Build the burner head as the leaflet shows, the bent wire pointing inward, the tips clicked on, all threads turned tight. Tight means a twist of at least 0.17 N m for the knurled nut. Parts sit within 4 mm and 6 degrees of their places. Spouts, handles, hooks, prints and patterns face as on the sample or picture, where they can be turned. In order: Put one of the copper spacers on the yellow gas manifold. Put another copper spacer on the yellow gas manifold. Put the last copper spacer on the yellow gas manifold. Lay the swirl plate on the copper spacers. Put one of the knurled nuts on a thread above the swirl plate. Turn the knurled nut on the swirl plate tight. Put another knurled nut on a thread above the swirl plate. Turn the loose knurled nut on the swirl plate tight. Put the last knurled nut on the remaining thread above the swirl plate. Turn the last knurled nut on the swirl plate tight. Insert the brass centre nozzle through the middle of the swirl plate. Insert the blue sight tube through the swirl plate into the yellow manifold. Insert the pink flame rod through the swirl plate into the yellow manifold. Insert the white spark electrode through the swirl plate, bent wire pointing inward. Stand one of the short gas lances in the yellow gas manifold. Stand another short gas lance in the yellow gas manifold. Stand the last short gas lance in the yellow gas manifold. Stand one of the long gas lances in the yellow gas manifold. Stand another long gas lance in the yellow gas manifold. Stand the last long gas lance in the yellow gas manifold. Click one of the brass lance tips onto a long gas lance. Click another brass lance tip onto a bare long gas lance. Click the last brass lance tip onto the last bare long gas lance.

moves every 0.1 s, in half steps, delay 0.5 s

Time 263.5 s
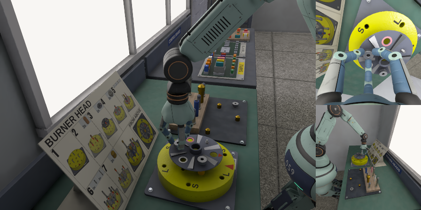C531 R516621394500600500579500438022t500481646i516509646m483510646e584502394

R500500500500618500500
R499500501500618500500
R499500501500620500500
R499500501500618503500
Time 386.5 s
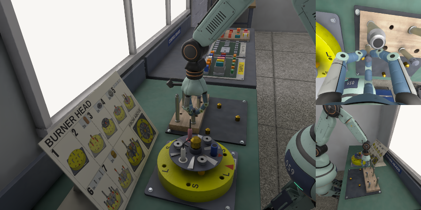C531 R535628447500600500567500574009t500487644i511506644m489506644e587503415

R498412483500494500500
R497404467500492500500
R493404452500492500500
R491414435500492500500
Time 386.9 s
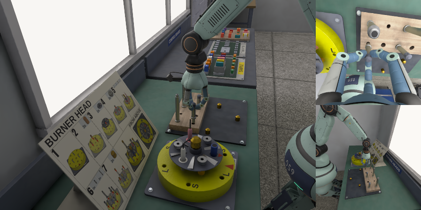C531 R535618447500600500566500575009t500488644i510506644m489506644e592499412

R490426422499492499500
R486440412499492499500
R483450403499492499500
R485462399499490499500
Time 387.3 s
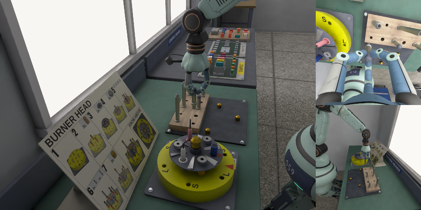C531 R533596439499600501561500579009t500488644i510506644m489506644e602493405

R485470393499490501500
R485476393499492501500
R485480393497492500500
R482490396497492500500
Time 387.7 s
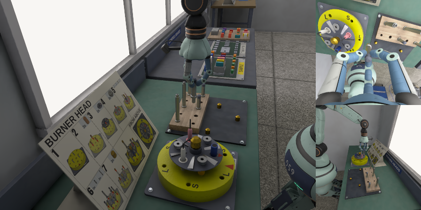C531 R530584422500600501557499582009t500488644i510506644m489506644e609490398

R482500396499492499500
R483518400499492499500
R485536408499492501500
R488556426499492501500
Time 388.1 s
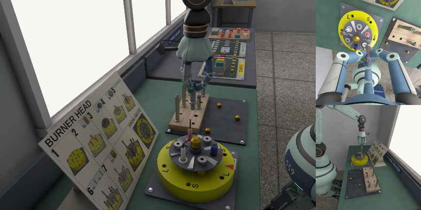C531 R527578398500600501551499586009t500488644i510506644m489506644e611490395

R492572442497492500500
R493582460497494500500
R495586474499494501500
R498586486499494501500
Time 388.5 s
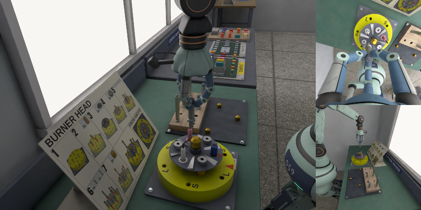C531 R523582377500600501546499589009t500488644i510506644m489506644e606491391

R499580493499494501500
R499562499500494500500
R500544500
R500520500i471482475
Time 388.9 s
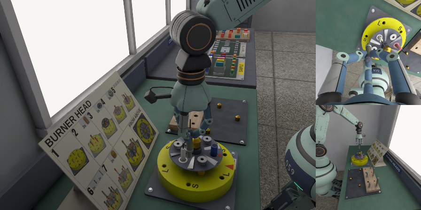C531 R522599367500600501541499591009t500488644i510506644m489506644e597495387

hold
hold
hold
R501504501497498503500
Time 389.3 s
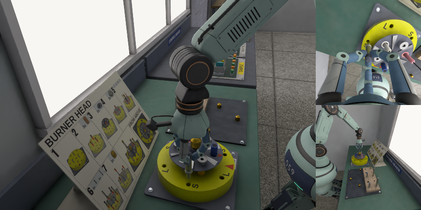C531 R522613366500600500538499593009t500488644i510506644m489506644e590499385

R503510500496498504500
R503514500
R500518500
R500522500
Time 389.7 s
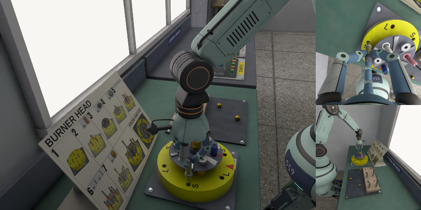C531 R522614366500600500538500593009t500487644i510506644m489506644e590499385

R500524500
R500524500
R500526500
R500526500
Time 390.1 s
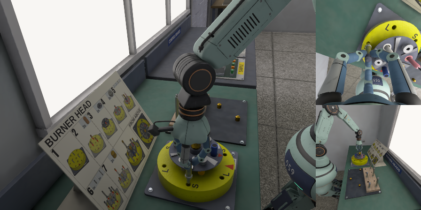C531 R522617366498600498537502593009t500487644i510506644m489506644e589499385

R500520500
R500508500
R500504500
R500502500
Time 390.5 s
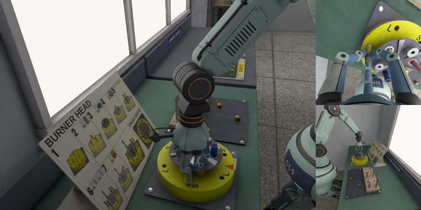C531 R522622366498600498537502593009t500488644i510506644m489506644e587501385

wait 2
Rt500514492i484490489m517490489
Rt500501500i499500500m501500500
R500504500t500498500i502501500m498501500
Rt500496500i503502500m497502500
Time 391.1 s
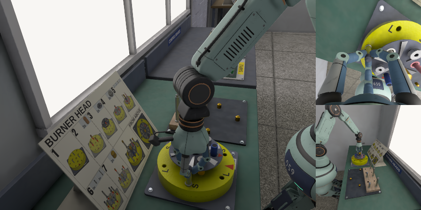C531 R522623366498600498537502593010t500487645i511506644m489506644e586501384

Rt500493500i506503500m494503500
Rt500491501i508505502m492505502
Ri507504502
Rt500496501
R500490500i502501501m498501501
R500476500
R500456503t500500501
